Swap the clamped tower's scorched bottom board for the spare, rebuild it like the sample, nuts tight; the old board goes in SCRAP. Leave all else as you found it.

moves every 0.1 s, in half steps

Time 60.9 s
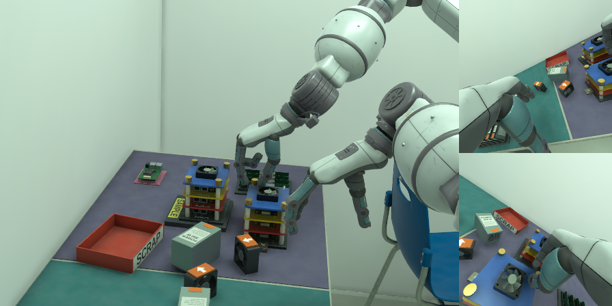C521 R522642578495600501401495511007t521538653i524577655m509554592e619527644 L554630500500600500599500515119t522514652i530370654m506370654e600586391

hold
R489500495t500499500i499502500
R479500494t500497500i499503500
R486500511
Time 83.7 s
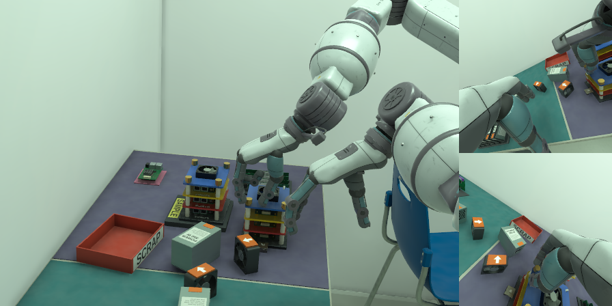C521 R521643551495600500401495512009t521539653i523582656m509554593e604538637 L553630500500600500599500515119t522514652i530370654m506370654e600586391

R459498496i501492499
R467498519i500499500
R489502536
R495500546
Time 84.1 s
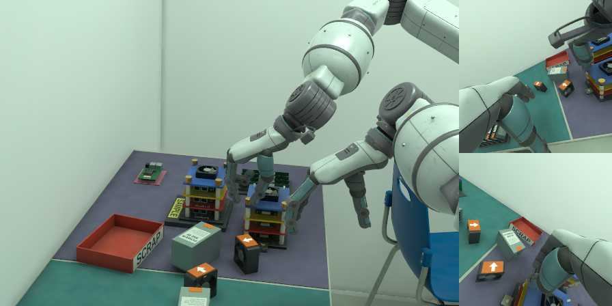C521 R516642553495600500401495511009t524536654i524576655m509554593e604538637 L554630499500600500599500515119t522514652i530370654m506370654e600586390

R493500546i500501500
R520500525t496507499
R552502499t499506499
R538500476t500501500
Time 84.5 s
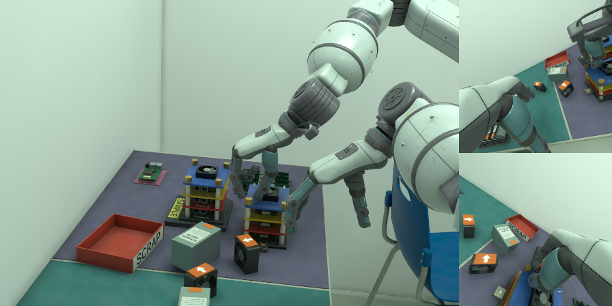C521 R519642559495600500401495512006t521539653i524577655m509554593e609540643 L554630500500600500599500515119t522514652i530370654m506370654e600586391

R504498466
R496500457e472494469
R501502454e475496472
R484502470i501491498e476500474
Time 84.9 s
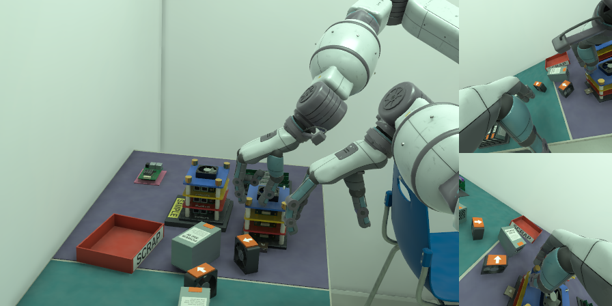C521 R521642551495600500401495512009t521539653i523582656m509554593e605538638 L553630500500600500599500515119t522514652i530370654m506370654e600586391

R459498496i501492498
R467498519i500499500
R487500536
R493500546
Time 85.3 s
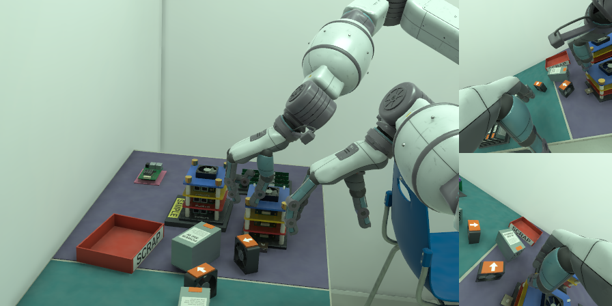C521 R516642553495600500401495511009t525536654i524577655m509554593e604539637 L554630499500600500599500515119t522514652i530370654m506370654e600586390

R495500546i500501500
R521500527t496508498
R551502496
R537500475t500501500
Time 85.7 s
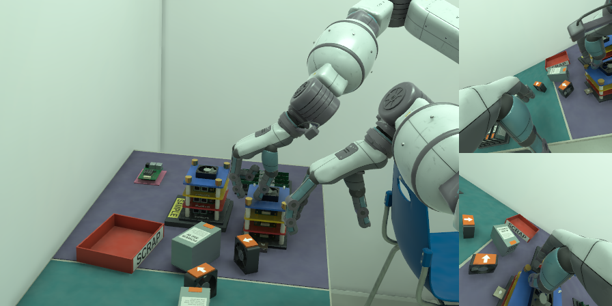C521 R521642558495600500401495511006t521539653i524577655m509554593e609540643 L554630500500600500599500515119t522514652i530370654m506370654e600586391

R506498466
R498500458
R507502454t500499500i501494499
R512500468i501491498
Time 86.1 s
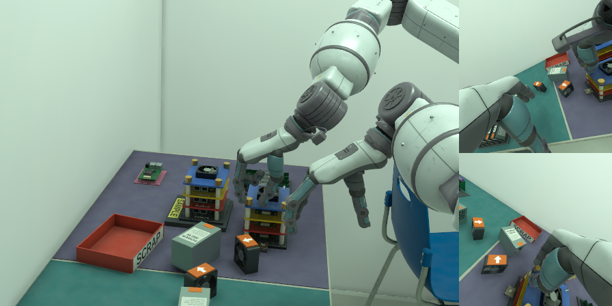C521 R522642551495600500401495512009t521539653i523583656m509554593e605538638 L553630500500600500599500515119t522514652i530370654m506370654e600586391

R507498490i501491498
Ri500498500
Ri500501500
hold
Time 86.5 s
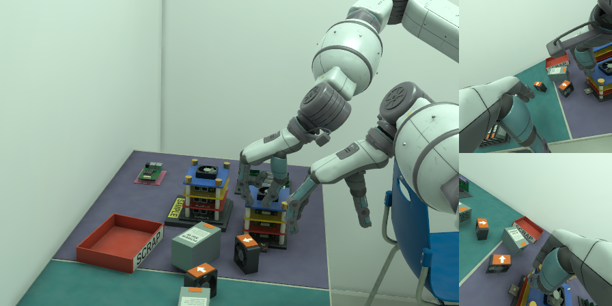C521 R523642549495600500401495511006t521538653i524576654m509554593e604538637 L554630500500600500599500515119t522514652i530370654m506370654e600586391

Ri500502500
R485500500
R457500504
R454500513
